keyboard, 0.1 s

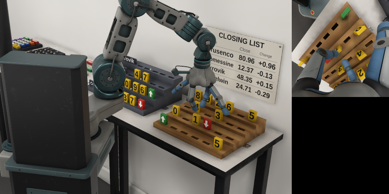R 205 699 1466, -1 100 1, 71 0 70, 21, tips 0 -20 158, 124 0 138, 0 20 158, -124 0 138. Base. Camera 764, 0 41 91, 100 -1 0

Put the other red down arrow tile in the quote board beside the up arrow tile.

> d8 f6 s13
